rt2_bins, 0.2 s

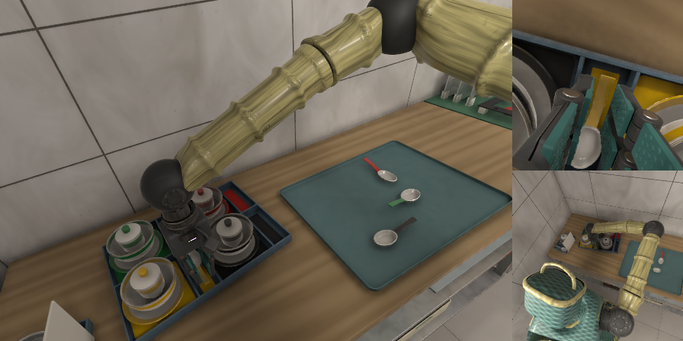R 675 96 62, 0 0 -100, 5 100 0, 19. Base. Camera 299 162 559, 68 -43 -59, -60 -79 -11

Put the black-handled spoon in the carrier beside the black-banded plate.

0 119 111 158 128 128 106 212 128 128 128
